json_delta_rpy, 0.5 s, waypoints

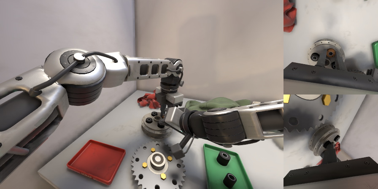R 455 -61 70, 70 44 -56, -5 81 58, 0. L 510 -82 59, 0 0 -100, -85 -52 0, 26. Base. Camera 130 5 336, 91 4 -42, 5 -100 0

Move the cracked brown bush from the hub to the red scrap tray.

{"right": {"position": {"x": 0.3, "y": -0.9, "z": -11.7}, "rotation": {"roll": -0.6, "pitch": 1.6, "yaw": -0.2}, "grip": 0.01}, "left": {"position": {"x": 0.9, "y": 0.3, "z": 24.1}, "grip": 0.00}, "base": {"forward": 0.1, "left": 0.1, "turn_left": 0.0}}
